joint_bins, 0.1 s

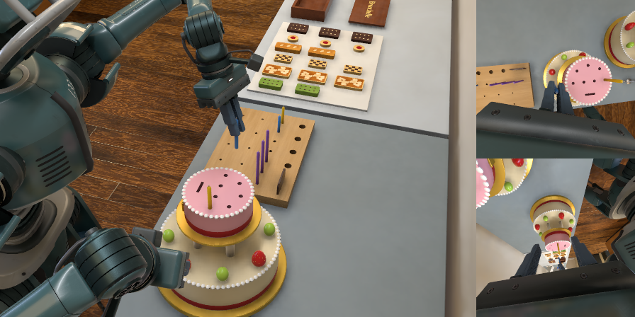R joints 90 73 -66 112 -52 86 -45, 379 -228 1193, 0 61 -79, -100 0 0, 60. L joints 119 51 -96 122 -81 80 -132, 415 149 1165, 33 -14 -93, -41 -91 0, 7. Torso joints 454. Base. Camera 585 -682 1822, -15 74 -66, 98 20 0

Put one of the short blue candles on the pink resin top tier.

128 128 128 128 128 128 128 139 129 114 132 124 130 128 136 10 128 128 128 128
